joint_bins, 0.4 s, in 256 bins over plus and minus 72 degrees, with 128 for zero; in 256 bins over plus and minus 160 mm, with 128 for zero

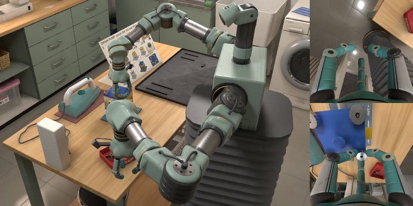R joints 109 19 -125 84 -89 77 77, 558 -113 157, 0 0 -100, -72 69 0, 19, tips 0 -18 146, 15 11 146, -15 7 146. L joints 116 82 -105 127 -121 119 -40, 336 403 224, 0 0 -100, 71 -70 0, 37, tips 0 27 146, 23 -13 146, -23 -13 146. Torso joints 433. Base. Camera 15 1153 1060, 23 -79 -57, -96 -28 0

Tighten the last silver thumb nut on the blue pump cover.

128 128 128 128 128 128 215 7 128 128 128 128 128 128 128 128 128 128 128 128 128 128 128 128 67 128 128 128 128 128 128 128 128 128 128 128 128 128
